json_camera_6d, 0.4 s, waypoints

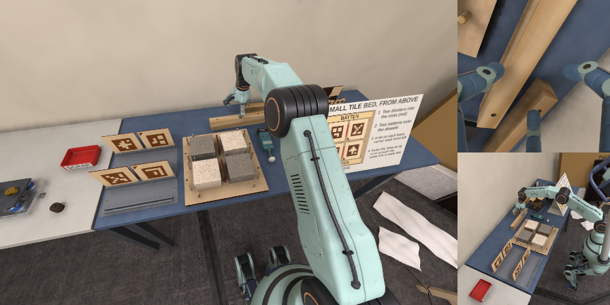R 49 -222 836, -6 38 92, -19 -91 36, 72, tips 0 -44 146, 38 22 147, -38 22 146. Base. Head -12 53. Camera 627, 0 -61 -79
{"arm": {"position": [0.049, -0.222, 0.836], "rotation": [-0.979, 0.156, -0.130, -0.193, -0.912, 0.361], "gripper": 0.072, "thumb": [0.000, -0.044, 0.146], "index": [0.038, 0.022, 0.147], "middle": [-0.038, 0.022, 0.146]}, "base": [0.000, 0.000, 0.000], "head": [-0.201, 0.918]}

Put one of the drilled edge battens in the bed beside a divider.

{"arm": {"position": [0.049, -0.189, 0.880], "rotation": [-0.978, 0.160, -0.132, -0.197, -0.916, 0.350], "gripper": 0.072, "thumb": [0.000, -0.044, 0.146], "index": [0.038, 0.022, 0.147], "middle": [-0.038, 0.022, 0.146]}, "base": [0.000, 0.000, 0.000], "head": [-0.204, 0.917]}
